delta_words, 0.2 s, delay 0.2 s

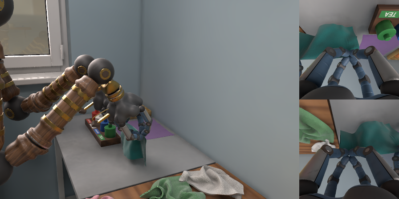R -19 399 860, 44 86 27, 20 -39 90, 8, tips 0 -15 175, 13 -2 174, -1 12 174, -12 0 173. L -99 412 1012, 47 85 21, -86 39 34, 6, tips 0 14 175, 12 2 175, -1 -11 174, -12 0 176. Base. Camera 1341, 1 30 96, 100 -3 0

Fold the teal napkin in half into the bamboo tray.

R right 31 down 34 away 15 tipnear 4 tipleft 8 close 8t500501499i496502497m501496497r503500497 L right 32 down 31 away 15 tipnear 4 tipleft 8 close 6t500497498i493498495m501506497r508500496 B500500500
